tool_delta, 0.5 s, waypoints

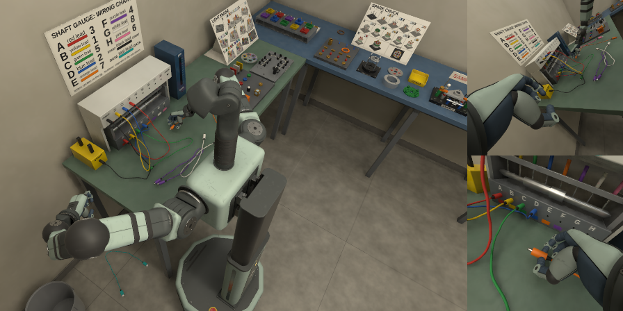R -219 1213 1118, -27 85 -45, -84 3 55, 3, tips 15 27 90, 17 48 91, 5 38 53, -8 36 47. L -414 1003 529, 19 91 37, 19 34 -92, 14, tips 14 -21 90, 14 -58 91, 6 -37 62, -8 -34 55. Base. Camera 2106, 7 79 62, 100 -8 0

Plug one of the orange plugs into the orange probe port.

R515513508488505540497t502516492i501486491m500500500r500499500 L500500500500500500499t500500500i500499500m500501500r500500500 B500500500
